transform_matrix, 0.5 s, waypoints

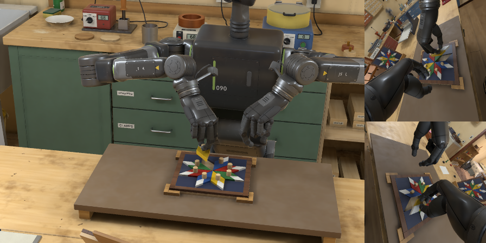R 480 -32 983, 0 -1 -100, 69 73 -1, 6, tips 16 35 124, 24 54 125, 6 57 125, -10 40 62, -22 40 56. L 489 110 1019, 0 0 -100, -55 84 0, 25, tips 15 -27 124, 24 -67 125, 6 -67 126, -10 -40 66, -22 -39 59. Base. Camera 1901 190 1730, -89 -18 -43, -21 98 2
right matrix: -0.728 0.685 0.000 0.480 0.685 0.728 -0.009 -0.032 -0.006 -0.006 -1.000 0.983; gripper: 0.006; thumb: 0.016 0.035 0.124; index: 0.024 0.054 0.125; middle: 0.006 0.057 0.125; ring: -0.010 0.040 0.062; little: -0.022 0.040 0.056
left matrix: -0.838 -0.545 0.004 0.489 -0.545 0.838 -0.001 0.110 -0.003 -0.003 -1.000 1.019; gripper: 0.025; thumb: 0.015 -0.027 0.124; index: 0.024 -0.067 0.125; middle: 0.006 -0.067 0.126; ring: -0.010 -0.040 0.066; little: -0.022 -0.039 0.059
base: 0.000 0.000 0.000

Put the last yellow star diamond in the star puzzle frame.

right matrix: -0.769 0.639 0.001 0.471 0.639 0.769 -0.001 -0.020 -0.001 0.000 -1.000 0.961; gripper: 0.000; thumb: 0.016 0.038 0.123; index: 0.024 0.053 0.125; middle: 0.006 0.055 0.124; little: -0.021 0.040 0.056
left matrix: -0.665 -0.747 -0.001 0.442 -0.747 0.665 0.001 0.172 0.000 0.001 -1.000 1.049; index: 0.024 -0.068 0.125; middle: 0.006 -0.067 0.125; little: -0.021 -0.039 0.059
